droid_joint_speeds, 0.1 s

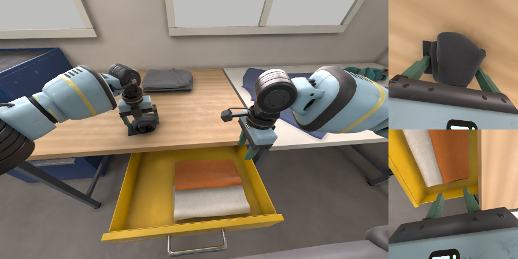R joints 123 48 -84 118 92 -95 -20, 457 -198 860, 0 1 -100, 100 1 0, 46. L joints 121 22 -87 64 -95 89 -129, 659 169 820, 5 0 -100, 16 -99 0, 108. Torso joints 305. Base. Head -6 46. Camera 225 -8 1207, 70 -7 -72, -10 -99 0

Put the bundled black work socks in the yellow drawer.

[0.00, 0.00, 0.00, 0.00, 0.00, 0.00, 0.00, 0.58, -0.03, -0.03, -0.01, -0.07, -0.02, -0.03, -0.04, 0.02, 0.000, 0.000, 0.000, 0.00, 0.00, 0.00]
